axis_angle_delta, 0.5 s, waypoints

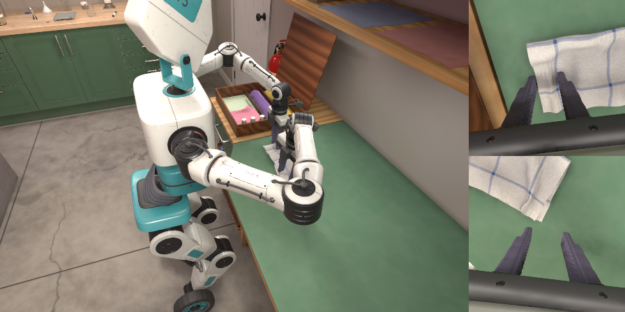R 387 -186 77, 1 16 -99, 19 -97 -15, 50. L 474 60 13, 0 -3 -100, -4 -100 3, 36. Base. Camera -36 -818 812, 25 71 -66, 94 -34 -1

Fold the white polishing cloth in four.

right position: 0.1 0.0 0.0
left position: 0.0 -0.4 -0.4; rotation: 1.00 0.03 0.02 0.7; gripper: 2.5
base: 0.0 0.0 0.0
